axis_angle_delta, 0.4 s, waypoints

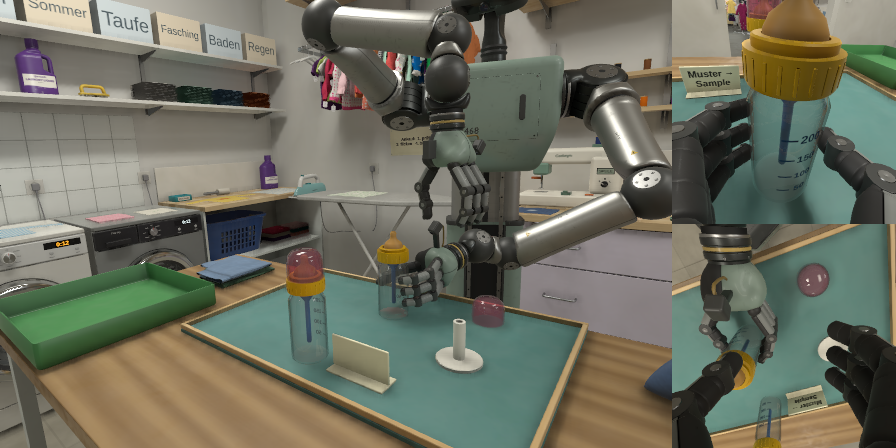R 488 -114 212, 1 1 -100, 61 79 1, 74, tips 0 -46 145, 23 45 147, 0 45 147, -23 45 146. L 486 -210 69, 72 -68 -17, -69 -73 0, 53, tips 0 36 145, 23 -34 146, 0 -35 146, -23 -34 147. Base. Camera 1219 -114 337, -94 -27 -19, -27 96 -5

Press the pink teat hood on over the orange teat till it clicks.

right position: 0.1 6.9 -4.6; rotation: -0.01 -0.01 1.00 29.8; gripper: 7.4; thumb: 0.0 -0.1 0.0; index: 0.0 0.1 0.0; middle: 0.0 0.0 0.0; ring: 0.0 0.0 0.0
left position: 0.0 0.1 0.0; rotation: 0.92 -0.38 -0.04 0.5; gripper: 3.7; thumb: 0.0 -3.2 -1.0; index: 0.0 1.8 -0.5; middle: 0.0 1.9 -0.4; ring: 0.0 1.7 -0.3
base: 0.0 0.1 0.0
